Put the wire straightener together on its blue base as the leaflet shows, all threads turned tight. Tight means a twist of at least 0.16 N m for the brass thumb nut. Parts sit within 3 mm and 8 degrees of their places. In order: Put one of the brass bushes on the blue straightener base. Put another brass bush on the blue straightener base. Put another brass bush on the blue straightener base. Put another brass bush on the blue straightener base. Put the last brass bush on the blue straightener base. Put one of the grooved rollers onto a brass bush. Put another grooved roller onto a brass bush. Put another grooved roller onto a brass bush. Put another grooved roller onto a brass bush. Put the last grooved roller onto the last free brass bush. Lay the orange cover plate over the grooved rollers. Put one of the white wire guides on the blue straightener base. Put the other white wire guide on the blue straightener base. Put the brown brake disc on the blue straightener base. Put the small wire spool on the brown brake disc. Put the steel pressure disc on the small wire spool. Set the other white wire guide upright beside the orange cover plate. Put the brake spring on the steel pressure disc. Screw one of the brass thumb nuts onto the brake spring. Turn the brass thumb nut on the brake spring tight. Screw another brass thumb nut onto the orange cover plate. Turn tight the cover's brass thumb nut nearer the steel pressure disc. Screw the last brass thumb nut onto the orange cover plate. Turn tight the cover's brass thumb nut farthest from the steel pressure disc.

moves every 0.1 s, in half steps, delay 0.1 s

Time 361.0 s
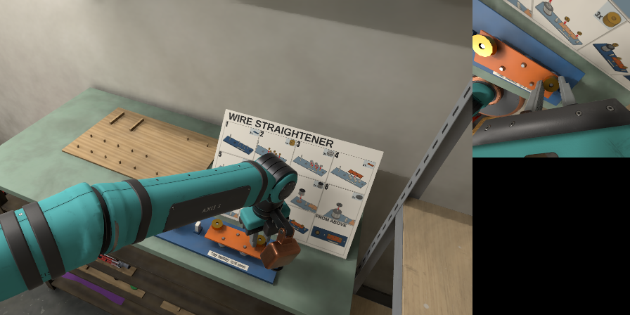C542 R527678370500600500591500541029

R498498499500500500500
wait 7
R498498499500500500510
R498498499500500500509
hold
R497482497
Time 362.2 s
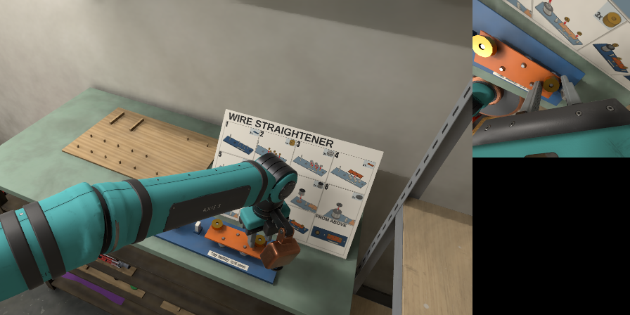C542 R527678371500600500591500541038

R497460497500500500534
R495426498
R494398499500500500540
R488378501500500500521
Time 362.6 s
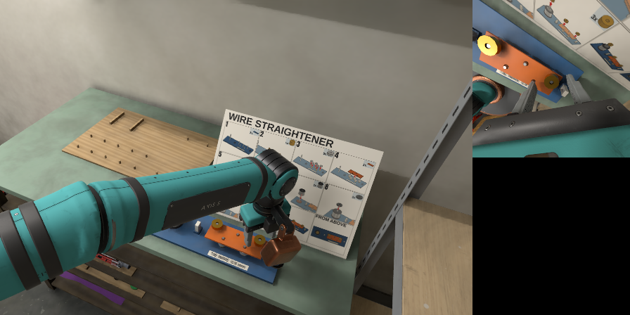C542 R526673371500600500591500541069

R483366503
R472374505
R457390509
R444416512
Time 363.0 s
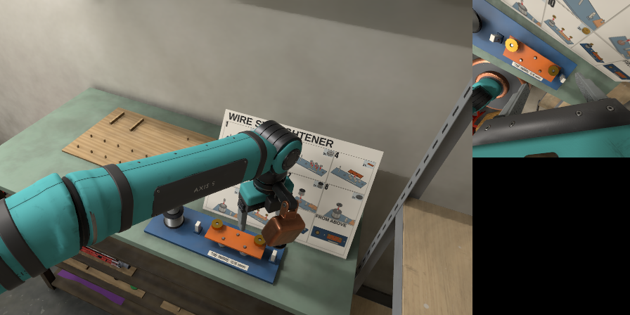C542 R524655371500600500591500541090

R436442515
R441466515
R451486511
R466496507
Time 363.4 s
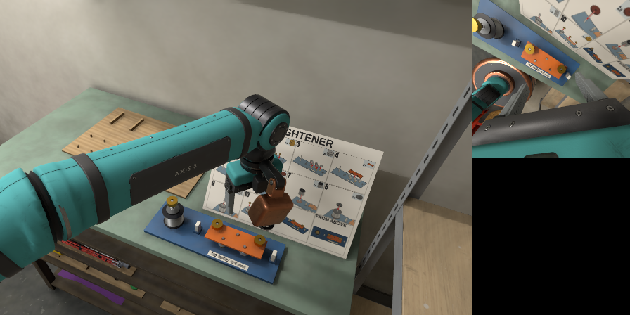C542 R516644373500600500591500541090

hold
hold
hold
hold
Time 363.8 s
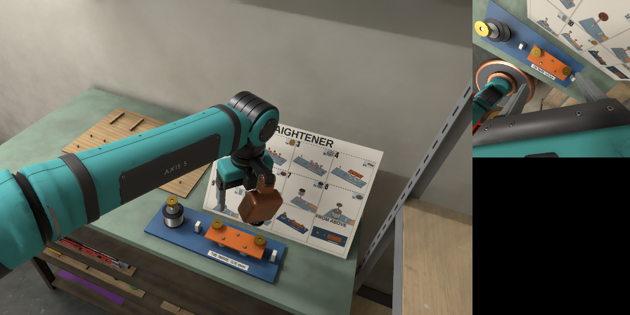C542 R512644374500600500591500541090

hold
hold
hold
hold
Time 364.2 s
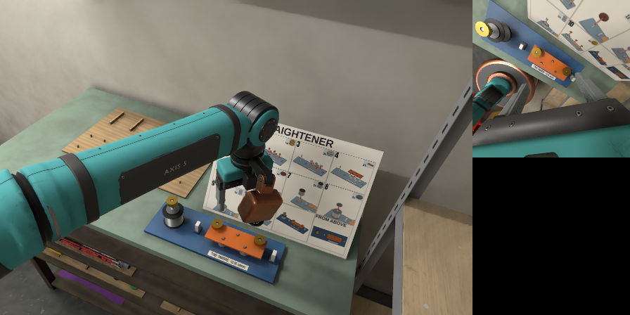C542 R512644374500600500591500541090

hold
hold
hold
hold
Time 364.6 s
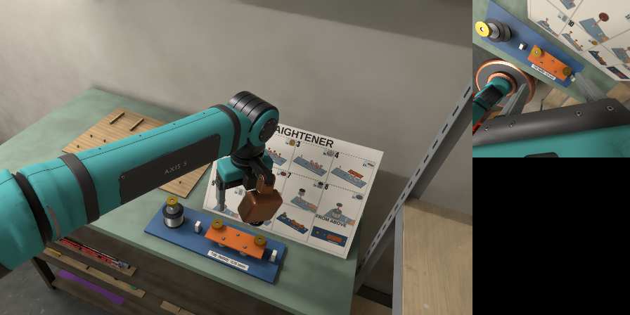C542 R512644374500600500591500541090

done
